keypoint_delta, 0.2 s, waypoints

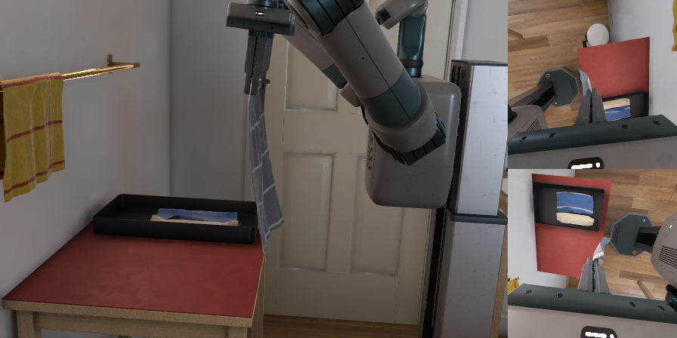R 15 109 1349, -10 99 1, 99 10 -11, 2. L -3 108 1193, -10 99 1, -99 -10 11, 2. Base. Camera 539, 1 23 97, 100 -3 0

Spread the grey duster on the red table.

R515539496511501497502499498 L516538495508502500499500501 B500501500
